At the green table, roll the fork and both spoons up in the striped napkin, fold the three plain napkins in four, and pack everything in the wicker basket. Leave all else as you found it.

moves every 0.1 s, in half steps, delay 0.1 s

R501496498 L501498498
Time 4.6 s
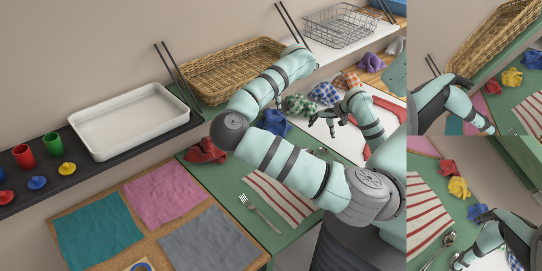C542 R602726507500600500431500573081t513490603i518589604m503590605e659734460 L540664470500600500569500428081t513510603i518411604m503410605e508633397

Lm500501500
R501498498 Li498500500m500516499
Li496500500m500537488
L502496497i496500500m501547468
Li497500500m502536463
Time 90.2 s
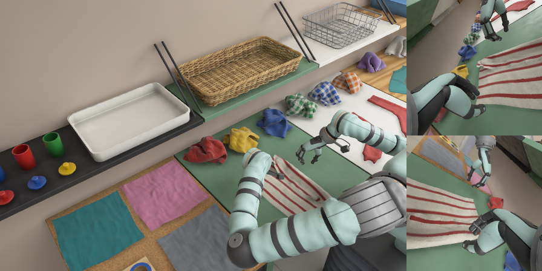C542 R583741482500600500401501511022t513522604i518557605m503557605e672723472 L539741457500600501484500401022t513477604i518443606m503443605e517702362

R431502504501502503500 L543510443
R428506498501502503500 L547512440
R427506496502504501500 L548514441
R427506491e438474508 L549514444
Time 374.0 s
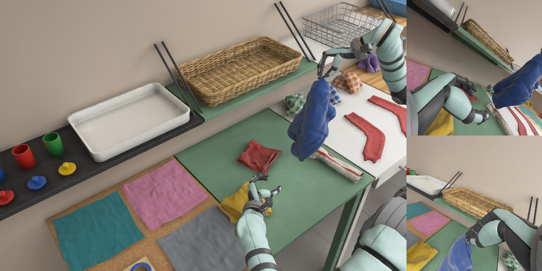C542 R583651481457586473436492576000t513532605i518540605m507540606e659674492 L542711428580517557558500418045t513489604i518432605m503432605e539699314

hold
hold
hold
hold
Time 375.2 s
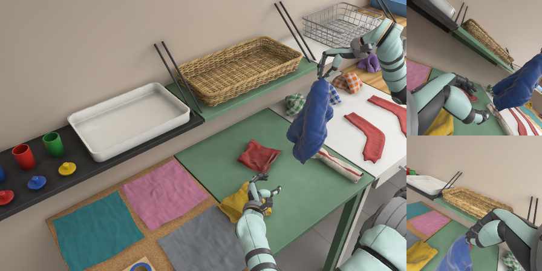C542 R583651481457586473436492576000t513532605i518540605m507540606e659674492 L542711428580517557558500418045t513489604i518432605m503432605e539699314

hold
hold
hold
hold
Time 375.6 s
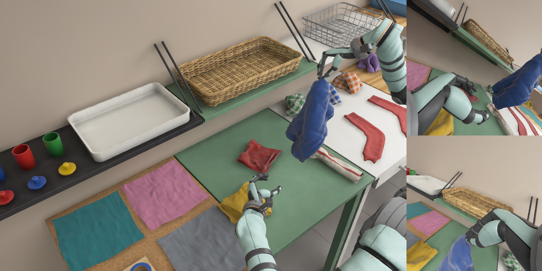C542 R583651481457586473436492576000t513532605i518540605m507540606e659674492 L542711428580517557558500418045t513489604i518432605m503432605e539699314

hold
hold
hold
hold
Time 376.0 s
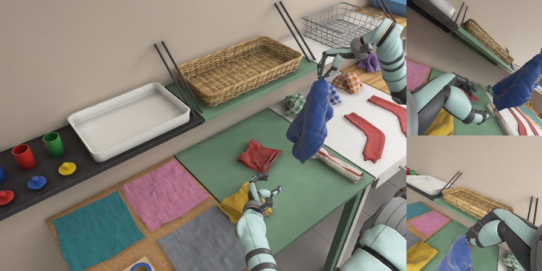C542 R583651481457586473436492576000t513532605i518540605m507540606e659674492 L542711428580517557558500418045t513489604i518432605m503432605e539699314

hold
hold
hold
hold
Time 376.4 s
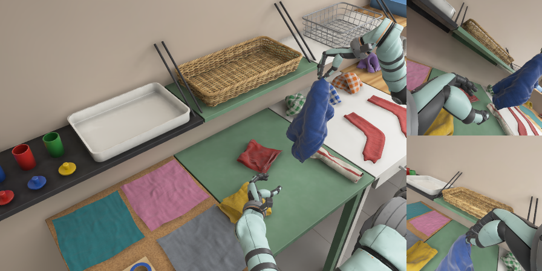C542 R583651481457586473436492576000t513532605i518540605m507540606e659674492 L542711428580517557558500418045t513489604i518432605m503432605e539699314

hold
hold
hold
hold
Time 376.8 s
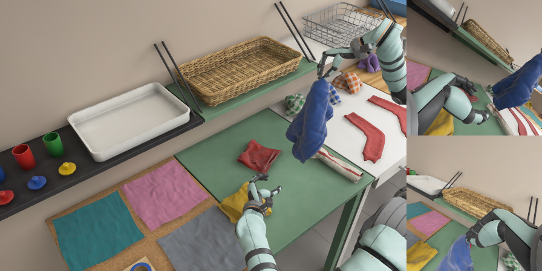C542 R583651481457586473436492576000t513532605i518540605m507540606e659674492 L542711428580517557558500418045t513489604i518432605m503432605e539699314

hold
hold
hold
hold
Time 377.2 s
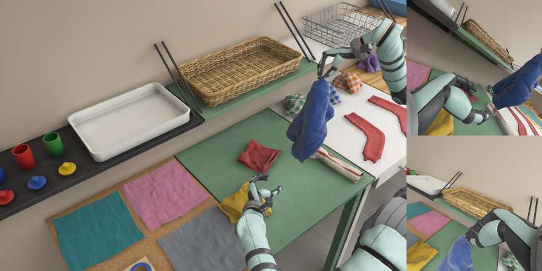C542 R583651481457586473436492576000t513532605i518540605m507540606e659674492 L542711428580517557558500418045t513489604i518432605m503432605e539699314

hold
hold
hold
R503496499500504500500 L505500504t500499500
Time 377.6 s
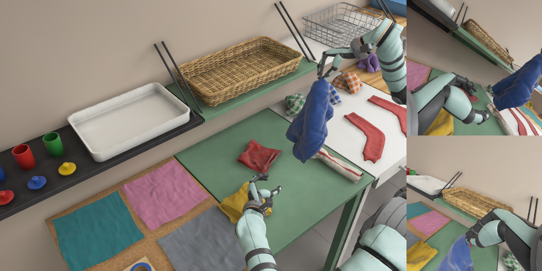C542 R583651481457586473436492576000t513532605i518540605m507540606e659674492 L542711428580517557558500418045t513489604i518432605m503432605e539699314

R505496498500508500500 L506502510501498498500t500494500i500504500m500501500
R505496498500514500500 L509508518504496495500t500499500i500502500
R504496495500522500500 L511512528507496495500t500494500i500504500m500502500
R506496496502528501500 L514516536508494493500t500502500i500499500m500501500
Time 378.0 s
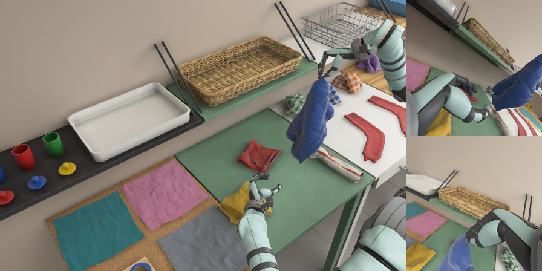C542 R583651480455586477442492581000t513532605i518540605m507540606e660672492 L543713432580514559559500419040t513486604i518434605m503433605e540702316

R506496496500530500500 L515520538507494490500
R504496495500530500500e502464505 L517520539507494490500
R505496494500532500500 L519520540509492491500
R505496494500532500500 L516520541509492491500
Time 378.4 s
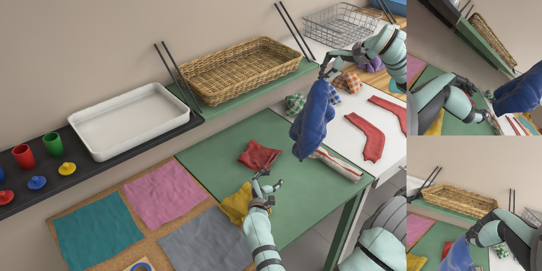C542 R583651480451586488463492592000t513532605i518541605m507540606e662664494 L546718440578504563563501422042t513488604i518433605m503433605e544711323

R505496494500532500500e511428505 L516520541507494490500
R504494495500532500500e513418502 L517522539507494490500
R503494495500530500500e511406492 L517522539509492491500
R503496490500528500500e524372483 L515518538508492493500
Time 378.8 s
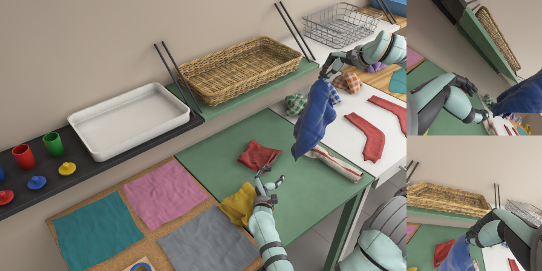C542 R583651480450587501487491599000t513532605i518541605m506540606e664648495 L549723450575494566567501425042t513488604i518433605m503433605e552721332

R503498488500526500500e538320449 L515516534506494492500
R505498494498526499500e536300411 L514516531506494492500
R505492498498526499500e519318378 L515514529505494494500
R507490503500522500500e504374389 L511512523504496495500
